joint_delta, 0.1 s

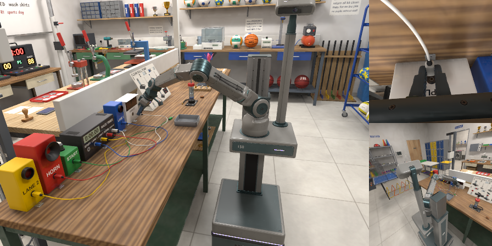R joints 59 52 -53 84 69 38 -45, 60 -710 62, -1 -56 -83, 100 0 -1, 13. Torso joints 417. Base. Camera 1436 -23 618, -89 -25 -39, -26 97 -4

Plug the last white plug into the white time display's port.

R502503499495499502504487 B500500500
